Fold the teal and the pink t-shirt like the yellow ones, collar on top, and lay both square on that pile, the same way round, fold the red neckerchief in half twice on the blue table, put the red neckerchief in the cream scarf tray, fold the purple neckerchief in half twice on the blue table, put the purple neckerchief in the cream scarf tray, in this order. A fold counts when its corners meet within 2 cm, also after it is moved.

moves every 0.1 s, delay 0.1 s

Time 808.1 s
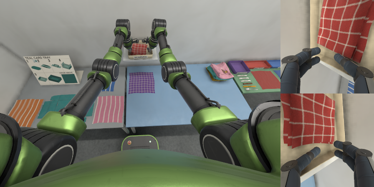C562 R520639442478571567498431573030t500476646i512523647m488523647e545597332 L482638441509572568502569427030t500524646i512477646m488477647e462591329

L498498497500496504500
hold
R500499498500501499500
R500498498
hold
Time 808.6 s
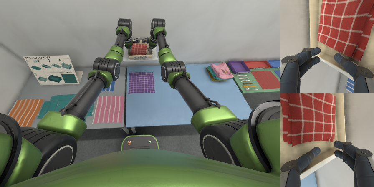C562 R521639442482572567498432573030t500476646i512523647m488523647e544597332 L481638441503573568502568427030t500524646i512477646m488477647e463590329

hold
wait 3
L499499496
hold
hold
L499499497
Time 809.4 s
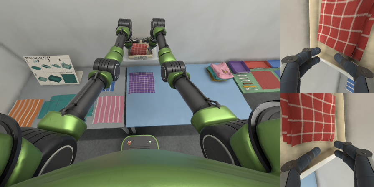C562 R521638442483572567498432573030t500476646i512523647m488523647e544597332 L481638440503573568502568427030t500524646i512477646m488477647e463590329

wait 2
R500496497500499501500 L500496497500501499500
R500493497 L500493496500502498500
R500490496501498502500 L499490496500503497500
R500488496501498502500 L499488495501503497500
R500487495501498502500 L499487494501504496500
R500486494500497503500 L500486493501504496500
